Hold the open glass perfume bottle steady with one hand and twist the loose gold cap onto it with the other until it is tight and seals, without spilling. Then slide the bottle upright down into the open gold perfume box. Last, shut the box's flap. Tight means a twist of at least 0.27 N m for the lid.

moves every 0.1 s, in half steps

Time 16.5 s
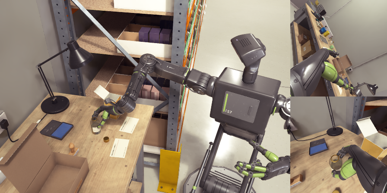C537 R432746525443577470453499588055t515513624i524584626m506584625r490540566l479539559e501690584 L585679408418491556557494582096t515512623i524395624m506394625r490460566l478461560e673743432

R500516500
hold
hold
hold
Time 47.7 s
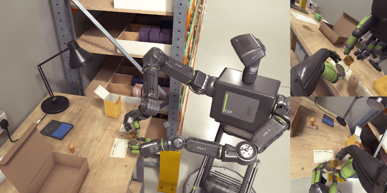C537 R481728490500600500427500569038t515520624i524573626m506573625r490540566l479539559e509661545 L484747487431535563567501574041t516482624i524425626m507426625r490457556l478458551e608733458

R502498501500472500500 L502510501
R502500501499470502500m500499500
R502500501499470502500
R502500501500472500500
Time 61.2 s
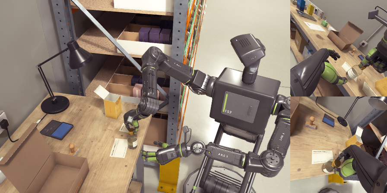C537 R480728494500600500427500569012t515527624i516565625m506543569r491540561l480539555e508662551 L503737469430535563567501574073t515497625i524410626m507409625r490460566l479461559e626725438

R488422532500508500500
R487416537502510501500m500500497r500501497l500500498
R486412538502512501500
R486416538502514501500m500500497l500501499e524468519
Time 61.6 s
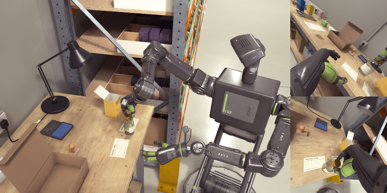C537 R476711502500600500433500574012t515527624i516565625m506544565r490541558l479539553e511658558 L503737469430535563567501574073t515497625i524410626m507409625r490460566l479461559e626725437

R482424545500514500500e523470521
R478434552500514500500m500501498r500501499l500501499e516482528
R473454565500514500500e514486534
R469472575502514501500e514490539
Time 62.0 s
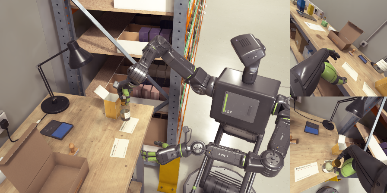C537 R471698513501600499441501581012t515527624i516565625m506544563r490541557l478540552e515653564 L503737469430535563567501574073t515497625i524410626m507409625r490460566l479461559e626725438

R467486578502512501500m500501500r499501499l500501499e515494541
R465496582502512501500e518494541
R467500583501512503500e515496541
R467500583501514503500e508504542
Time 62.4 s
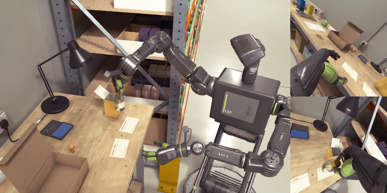C537 R463697531500600500448500586013t515527624i516565625m506545563r490542556l478541551e518652574 L503737469430535563567501574073t515497625i524410626m507409625r490460566l479461559e626725438

R467500583500514500500e510500534
R466500580500512500500e509502528
R471498571502510501500
R475498562502508501500
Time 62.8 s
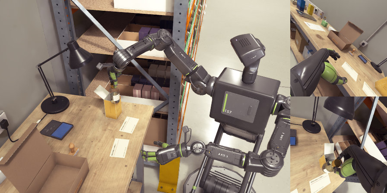C537 R455698548500600499457501590013t515527624i516565625m506545563r490542556l478541551e520653581 L503737469430535563567501574073t515497625i524410626m507409625r490460566l479461559e626725437

R478498552
R483498544
R489496533
R494496522
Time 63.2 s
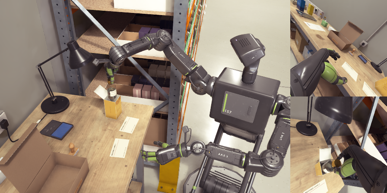C537 R451698558500600500458500591013t515527624i516565625m506545563r490542556l478541551e519656586 L503737469430535563567501574073t515497625i524410626m507409625r490460566l479461559e626725437

R498496511
R502496504
hold
hold
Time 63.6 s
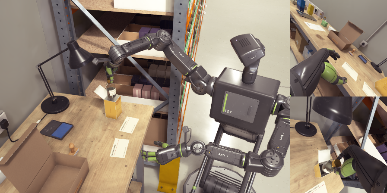C537 R450698559500600500458500591013t515527624i516565625m506545563r490542556l478541551e519656586 L503737469430535563567501574073t515497625i524410626m507409625r490460566l479461559e626725437

hold
R503504507e501498498
R504514509e503498502
R505526508t503519495r500501500e503498502
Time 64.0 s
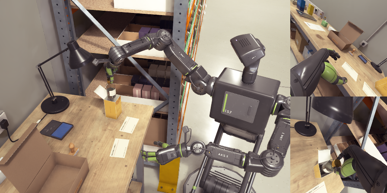C537 R450700560500600500458500591013t515527624i516565625m506545563r490542556l478541551e520656587 L503737469430535563567501574073t515497625i524410626m507409625r490460566l479461559e626725437

R504538505e498504503
R503548502e491512507
R504554500
R505556499 L502498501
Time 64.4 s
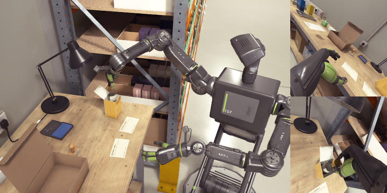C537 R450711561500600500458500591013t516527624i516566625m506545563r490543556l478541551e519658588 L503737469430535563567501574073t515497625i524410626m507409625r490460566l479461559e626725437

R507554500
R507552500
R507550500
R507544500
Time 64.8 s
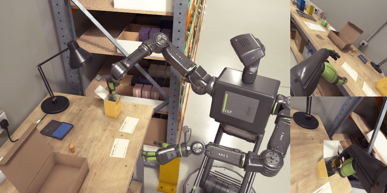C537 R451723560500600500458500591013t516528624i516566625m506545563r490543556l478541551e517662590 L503737469430535563567501574073t515497625i524410626m507409625r490460566l479461559e626725438

R506536501
R503528502
R503520502
R504514500
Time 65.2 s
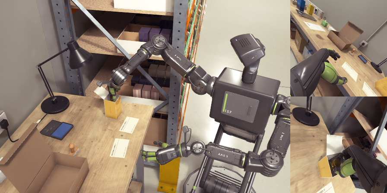C537 R451730561500600500458500591013t516528624i516566625m506545563r490543556l478541551e515665591 L503737469430535563567501574073t515497625i524410626m507409625r490460566l479461559e626725438

R503508499
R503506499
R502506501
hold
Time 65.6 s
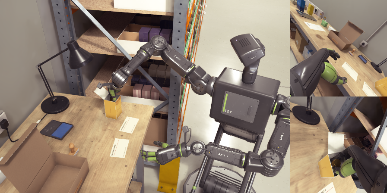C537 R451733561500600500458499591013t516528624i516566625m506545563r490543556l478541551e514666590 L503737469430535563567501574073t515497625i524410626m507409625r490460566l479461559e626725438

hold
R504500500t501514496i501486496
Rt500505499i500495499
Rt500499500i500501500
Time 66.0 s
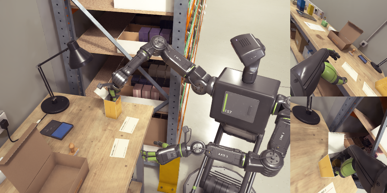C537 R451733560500600500458499591013t516527624i515566625m506545563r490543556l478541551e514666590 L503737469430535563567501574073t515497625i524410626m507409625r490460566l479461559e626725438

Rt500497500i501503500
R503498502t500497500i501503500
hold
Rt500498500
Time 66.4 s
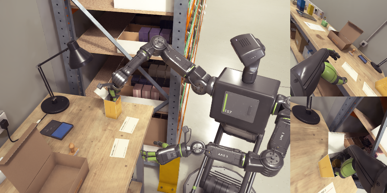C537 R451734561500600500458500591017t516524624i516569625m506545563r490543556l478541551e514666591 L503737469430535563567501574073t515497625i524410626m507409625r490460566l479461559e626725438

hold
R503494499
R503488499
R503482499
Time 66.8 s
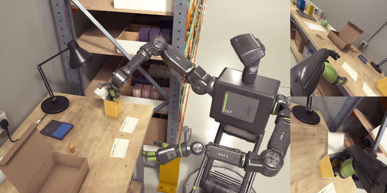C537 R451733561500600500458500591019t516523624i516570626m506545563r490543556l478541551e514666590 L503737469430535563567501574073t515497625i524410626m507409625r490460566l479461559e626725438

R503472502
R503462502i499500500m500499504r500499504l500500502e509484496
R502448501m500500506l500499503e512480496
R502438501500498500500i499501500m500500506r500498507l501498506e514480497
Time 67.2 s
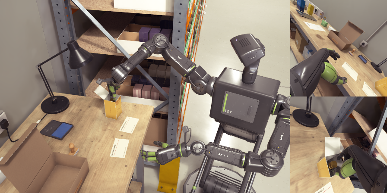C537 R451725561500600500458500591019t516523624i516570626m506544566r490542559l478541552e516663590 L503737469430535563567501574073t515497625i524410626m507409625r490460566l479461559e626725438

R496430502500488500500t499500500m500500506l500499504e518480501
R489430503500480500500m500500503r500500503l500500502
R468444507500476500500m500500502r500500502l500500502
R449466511500474500500m500500502r500500502
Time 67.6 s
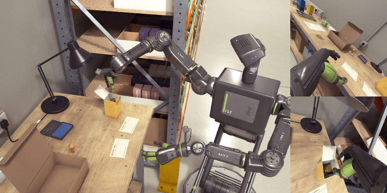C537 R447712561500600500447500585020t515523624i515571626m506544571r490541563l478540556e519659590 L503737469430535563567501574073t515497625i524410626m507409625r490460566l479461559e626725438

R436486513500476500500
R435498512499480502500r500500502l501500502
R447502510499486502500m500500501r500499501
R463500508499492502500m500499501
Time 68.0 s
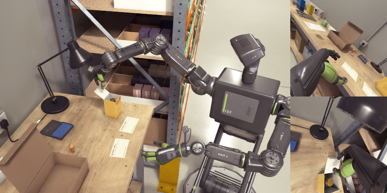C537 R434711564501600500435500576020t515523624i515571626m506544573r490541566l479539559e515664588 L503737469430535563567500574073t515497625i524410626m507409625r490460566l479461559e626725438

R483496506
hold
Rm500500501
hold
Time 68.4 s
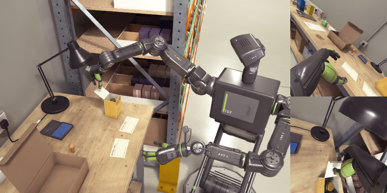C537 R431711564500600500434500575019t515523624i515571626m506543574r490540566l479540559e514665587 L503737469430535563567501574073t515497625i524410626m507409625r490460566l479461559e626725437

R503500499t500494500i500506500
R503510499t500491500i500510500
R502520501t500491500
R502526501
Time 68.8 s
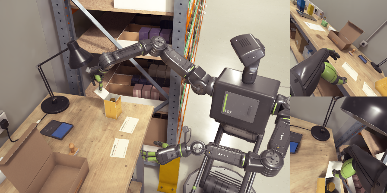C537 R431713564500600500434500575031t515515624i515579626m506544575r490540566l479540559e513666588 L503737469430535563567501574073t515497625i524410626m507409625r490460566l479461559e626725438

R504528500
R504528500
R504524500
R513512498e501500503
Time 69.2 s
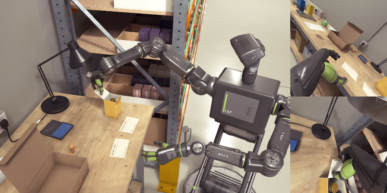C537 R431720564500600500434500575033t515513624i515580626m506544575r490540566l479540559e512668589 L503737469430535563567501574073t515497625i524410626m507409625r490460566l479461559e626725438

R522500494e507492504
R525490494
R525484494
R522482494
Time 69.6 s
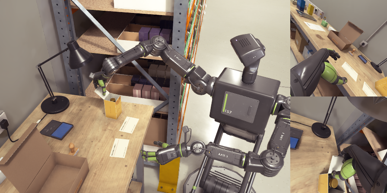C537 R435719563500600500434500575034t515513624i515581626m506544575r490540566l479540559e514666590 L503737469430535563567501574073t515497625i524410626m507409625r490460566l479461559e626725437

R522480494
R531478491
R543478486
R544482485
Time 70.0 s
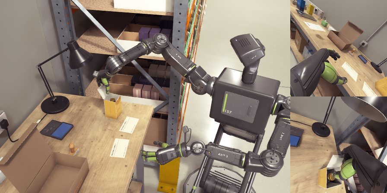C537 R441715561500600500434500575034t515513624i515581626m506544575r490540566l479540559e517663592 L503737469430535563567501574073t515497625i524410626m507409625r490460566l479461559e626725438

R540488487
R540494487
R540498487
R540502487
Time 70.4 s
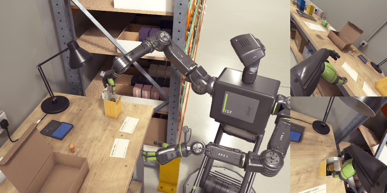C537 R449714557500600500434500575034t515513624i515581626m506544575r490540566l479540559e520661594 L503737469430535563567501574073t515497625i524410626m507409625r490460566l479461559e626725438

R539506489e511490504
R537512489
R532514489500498500500
R528520491
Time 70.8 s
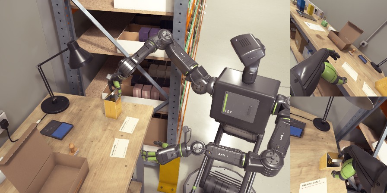C537 R457717555500600500434500575034t515513624i515581626m506544575r490540566l479540559e522659595 L503737469430535563567501574073t515497625i524410626m507409625r490460566l479461559e626725438

R526522492
R520524493
R517522494
R513516498
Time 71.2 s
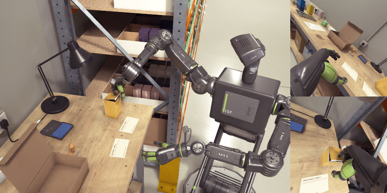C537 R460723553500600500434500575034t515513624i515581626m506544575r490540566l479540559e522660596 L503737469430535563567501574073t515497625i524410626m507409625r490460566l479461559e626725438

R507508500
R504506500
R504506500
R504506500
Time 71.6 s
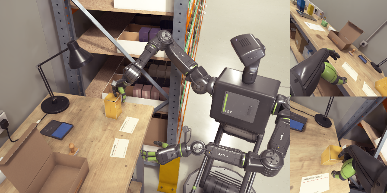C537 R461725553500600500434500575034t515513624i515581626m506544575r490540566l479540559e522661596 L503737469430535563567501574073t515497625i524410626m507409625r490460566l479461559e626725438

R504506500i499499500
R504508500
R504506500
R504506500
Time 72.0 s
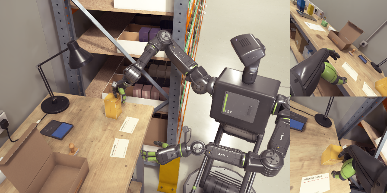C537 R461726553499600500434500575034t515513624i515581625m506544575r490540566l479540559e522661596 L503737469430535563567501574073t515497625i524410626m507409625r490460566l479461559e626725438

hold
Ri500498500
hold
R504502500t500494500i500505500
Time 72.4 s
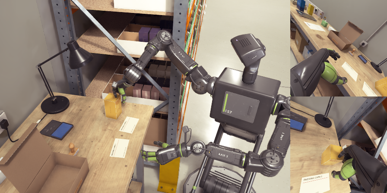C537 R461726553499600500434499575034t515513624i515581625m506544575r490540566l479540559e521661596 L503737469430535563567501574073t515497625i524410626m507409625r490460566l479461559e626725438

R503484495t500489500i500512500
R500464488i500514500
R496454467i500508500
R494456448i500501500
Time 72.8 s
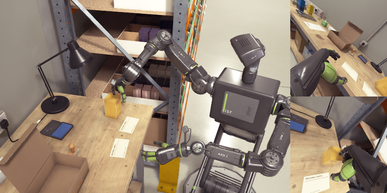C537 R461720549500600500434500575051t515503624i515594626m506544575r490540566l479540559e521660593 L503737469430535563567501574073t515497625i524410626m507409625r490460566l479461559e626725438

R492466435
R491476437
R492484447
R496488460
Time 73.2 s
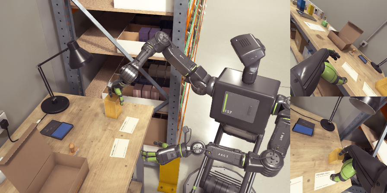C537 R458715536500600500434500575051t515502624i515592626m506544575r490540566l479540559e517657581 L503737469430535563567500574073t515497625i524410626m507409625r490460566l479461559e626725438

R501492479
hold
R503496502500500500500
hold
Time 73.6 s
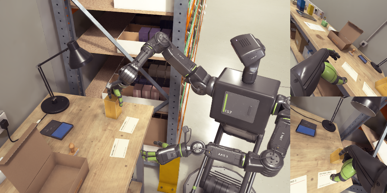C537 R458714533500600500434500575051t515502624i515592626m506544575r490540566l479540559e516656579 L503737469430535563567501574073t515497625i524410626m507409625r490460566l479461559e626725438

hold
hold
hold
hold
